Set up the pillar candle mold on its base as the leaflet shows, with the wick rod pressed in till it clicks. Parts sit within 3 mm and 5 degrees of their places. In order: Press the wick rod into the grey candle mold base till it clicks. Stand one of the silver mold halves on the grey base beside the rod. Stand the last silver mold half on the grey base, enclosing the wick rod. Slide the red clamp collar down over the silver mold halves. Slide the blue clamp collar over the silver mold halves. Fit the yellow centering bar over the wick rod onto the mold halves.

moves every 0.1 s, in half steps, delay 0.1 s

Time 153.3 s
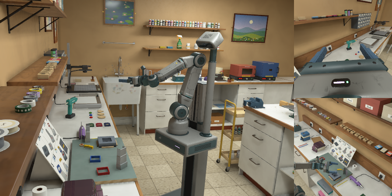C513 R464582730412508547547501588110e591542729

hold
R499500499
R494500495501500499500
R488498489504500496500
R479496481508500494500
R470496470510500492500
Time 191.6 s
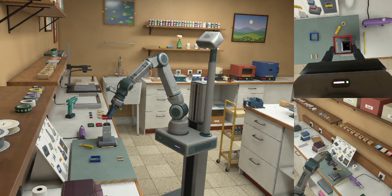C513 R446635667455588487475501597059e526546734

R499556510
R500536500
hold
hold
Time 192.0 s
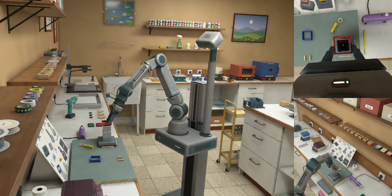C513 R446643669454588488476501597059e523548733

hold
R501512501
R503526503
R503540500
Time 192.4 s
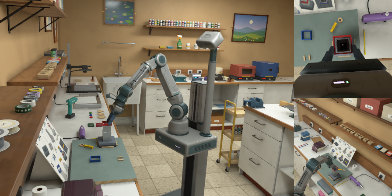C513 R446645669454588488476501597059e522548733

R500548497
R500544500
R500534500
R500528500
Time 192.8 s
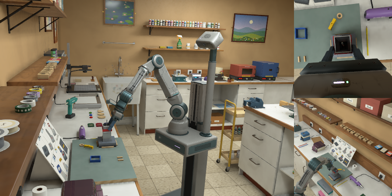C513 R446655669454588488476501597059e518550731

R500532500
R503540500
R501544499
R501536499
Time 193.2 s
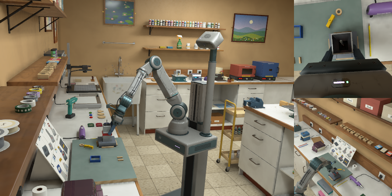C513 R446663669454588488476501597059e513553728

R501524499
R500512500
hold
hold
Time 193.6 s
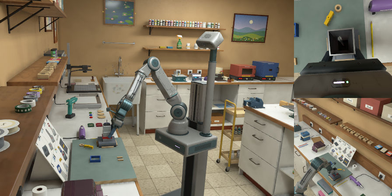C513 R446666669454588488476500597059e512554727

R500500500500500500500
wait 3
R500500500500500500514
hold
hold
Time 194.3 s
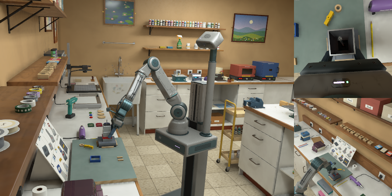C513 R446666669454588489476500597073e512554727

hold
hold
R514486502499500499500
R533468508
R544456511
